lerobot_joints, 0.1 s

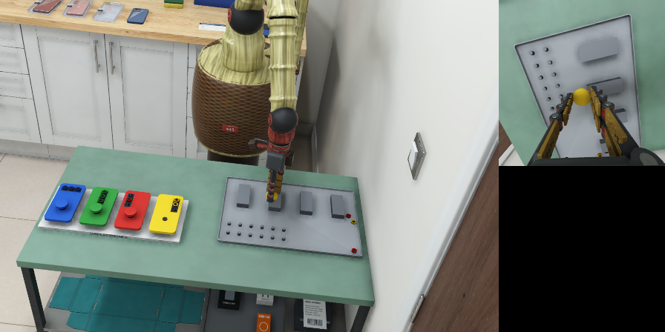R joints -21 24 39 87 1 29 -64, 550 197 100, 0 1 -100, -99 11 0, 36. Torso joints 300. Base. Camera 1853 207 1220, -78 -6 -62, -14 99 9
{"j1.pos": -20.5, "j2.pos": 23.9, "j3.pos": 39.1, "j4.pos": 87.5, "j5.pos": 0.6, "j6.pos": 29.0, "j7.pos": -63.6, "grip.pos": 27, "t1.pos": 299.7, "forward.pos": 0.0, "left.pos": 0.0, "turn_left.pos": 0.0}

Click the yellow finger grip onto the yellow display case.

{"j1.pos": -14.7, "j2.pos": 24.7, "j3.pos": 38.6, "j4.pos": 86.5, "j5.pos": 0.6, "j6.pos": 29.7, "j7.pos": -63.3, "grip.pos": 20, "t1.pos": 299.7, "forward.pos": 0.1, "left.pos": 0.0, "turn_left.pos": 0.0}
